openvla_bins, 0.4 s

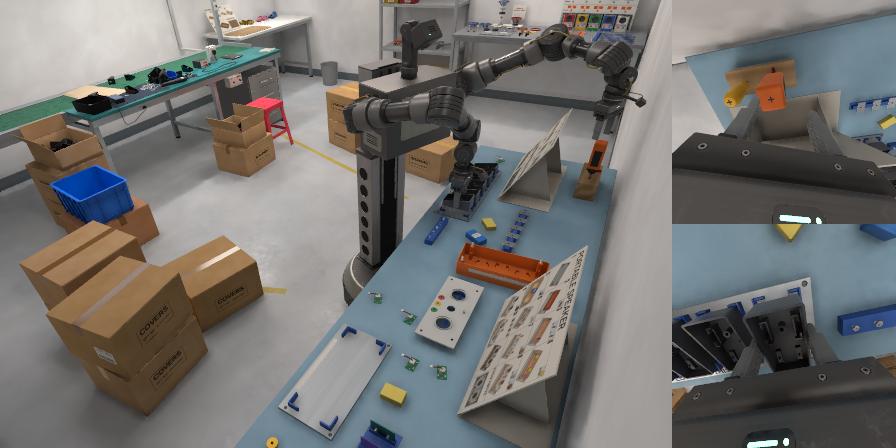R 475 -90 1610, 6 82 57, -54 51 -67, 57. L 973 -331 1533, 6 82 57, -83 36 -43, 66. Base. Camera 931, -6 -82 -57

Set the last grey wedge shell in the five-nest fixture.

128 128 128 128 128 128 107 140 128 138 125 76 92 152 128 128 128
